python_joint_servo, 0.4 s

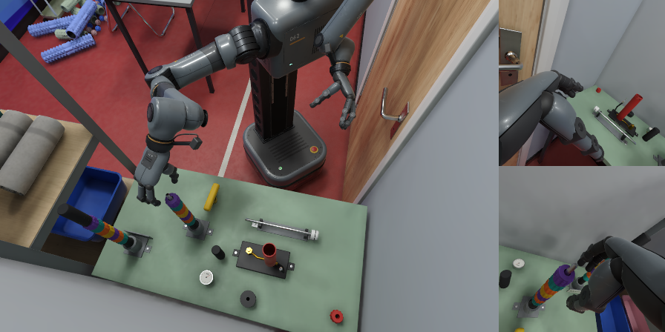R joints -28 76 52 113 51 -98 62, 381 -648 331, 7 -5 -100, 40 -91 7, 58, tips 16 10 124, 27 84 125, 6 84 125, -13 41 66. L joints 151 35 -113 144 -146 59 33, 380 -99 265, 24 -83 -50, -97 -26 -3, 96, tips 17 13 122, 29 -106 123, 6 -107 125, -18 -107 121. Torso joints 582. Base. Camera 787 -549 1051, -43 16 -89, 49 87 -8
right.servo_j([-0.482, 1.333, 0.901, 1.979, 0.889, -1.715, 1.079])
right.gripper.move(0.058)
right.move_thumb(0.016, 0.010, 0.124)
right.move_index(0.027, 0.084, 0.125)
right.move_middle(0.006, 0.084, 0.125)
right.move_ring(-0.013, 0.041, 0.066)
left.servo_j([2.629, 0.614, -1.964, 2.509, -2.550, 1.023, 0.573])
left.gripper.move(0.096)
left.move_thumb(0.017, 0.013, 0.122)
left.move_index(0.029, -0.106, 0.123)
left.move_middle(0.006, -0.107, 0.125)
left.move_ring(-0.018, -0.107, 0.121)
torso.move(0.582)
base.move(0.000, 0.000, 0.000)

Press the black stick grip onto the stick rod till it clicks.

right.servo_j([-0.403, 1.346, 0.906, 1.939, 0.941, -1.612, 1.015])
right.move_thumb(0.016, 0.009, 0.124)
right.move_middle(0.006, 0.083, 0.125)
left.servo_j([2.630, 0.613, -1.964, 2.508, -2.548, 1.024, 0.573])
